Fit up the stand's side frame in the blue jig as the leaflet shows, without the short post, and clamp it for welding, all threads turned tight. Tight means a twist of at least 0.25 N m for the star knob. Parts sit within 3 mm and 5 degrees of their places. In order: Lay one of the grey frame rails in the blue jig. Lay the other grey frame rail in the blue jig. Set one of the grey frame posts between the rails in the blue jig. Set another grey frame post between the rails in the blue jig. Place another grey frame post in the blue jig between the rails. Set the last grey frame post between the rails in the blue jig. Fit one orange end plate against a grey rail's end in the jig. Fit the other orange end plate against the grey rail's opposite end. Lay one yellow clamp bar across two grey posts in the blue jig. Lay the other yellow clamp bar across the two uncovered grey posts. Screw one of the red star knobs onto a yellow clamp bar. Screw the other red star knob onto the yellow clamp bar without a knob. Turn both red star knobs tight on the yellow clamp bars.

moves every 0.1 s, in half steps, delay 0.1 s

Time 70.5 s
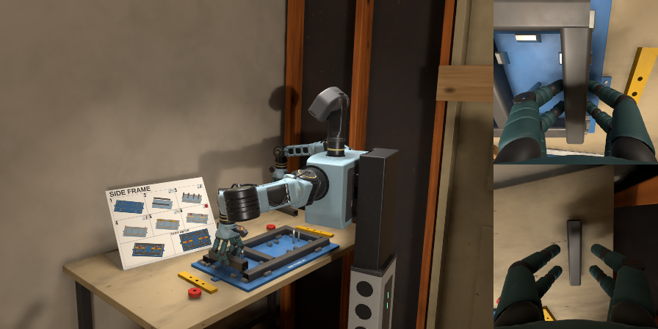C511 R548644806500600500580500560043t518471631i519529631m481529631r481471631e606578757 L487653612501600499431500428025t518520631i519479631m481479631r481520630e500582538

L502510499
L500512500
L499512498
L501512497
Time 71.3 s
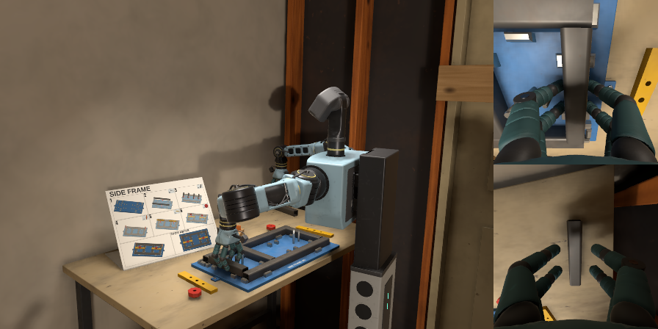C511 R548644806500600500580500560043t518471631i519529631m481529631r481471631e606578757 L487658612501600499431500428025t518521631i519479631m481479631r481520630e500582539

L502510499
L502508499
hold
hold
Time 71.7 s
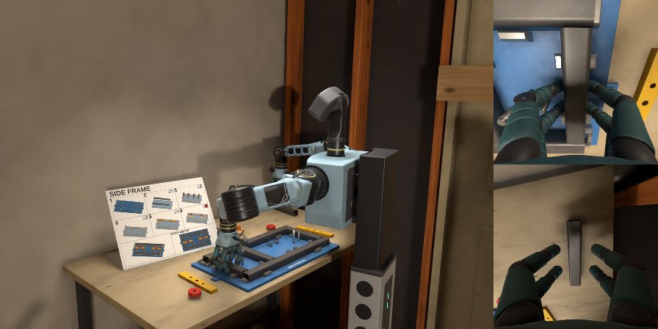C511 R548644806500600500580500560043t518471631i519529631m481529631r481471631e606578757 L487660612501600499431500428025t518521631i519479631m481479631r481521630e499583540

hold
R509510488
R515526478
R524546464
R526562461499502503500
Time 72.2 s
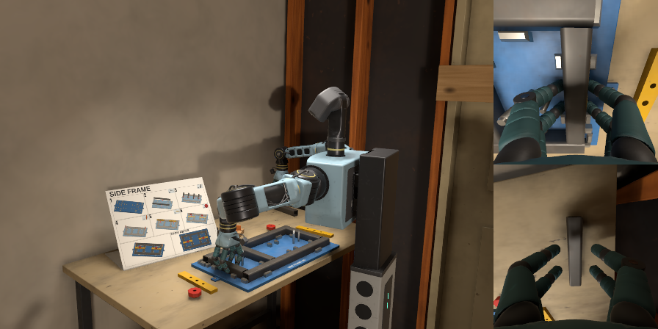C511 R549647804500600500580500560043t518471631i519529631m481529631r481471631e608579757 L487660612501600500431500428025t518521631i519479631m481479631r481521630e499583540

R521570468
R514568481t500505500i500496500m500495500r500504500
R507554492
R504538495t500505500i500496500m500495500r500504500
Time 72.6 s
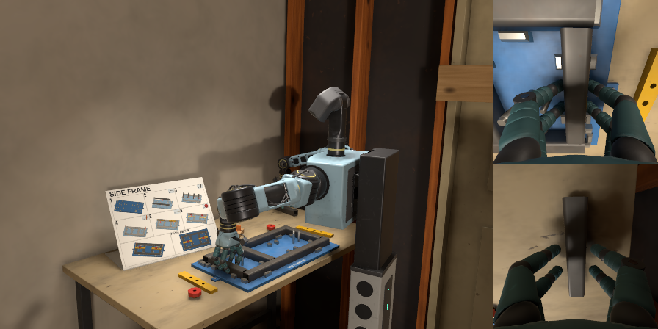C511 R552659799500600500580500560039t518473631i519528631m481527631r481472631e613582757 L487660612501600500431500428025t518521631i519479631m481479631r481521630e499583540

R501520497t500505500i500496500m500495500r500504500
Rt500505500i500496500m500495500r500504500
Rt500505500i500496500m500495500r500504500
R502498499t500499500i500496500m500501500r500504500
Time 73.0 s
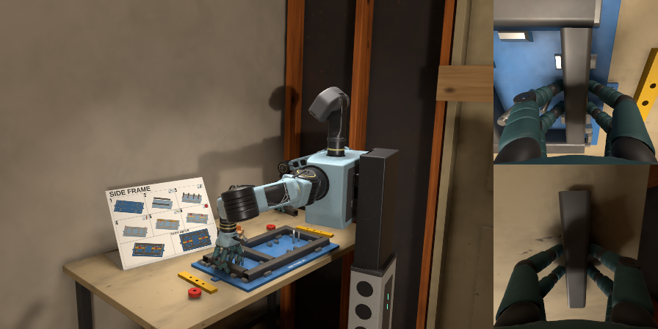C511 R552663799499600500580501560029t518478631i519524631m481523631r481477631e612584757 L487660612501600500431500428025t518521631i519479631m481479631r481521630e499583540

Rt500499500i500501500r500504500
Rt500502499i500499500m500497499r500501500
Rt500512496i500485495m500482494r500515495
Rt500521492i500470488m500469487r500528488
Rt500526488i500463480m500462479r500536480
Ri500464481m500463480
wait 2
R502482499 Lt500481493i500531484m500531484r500471485
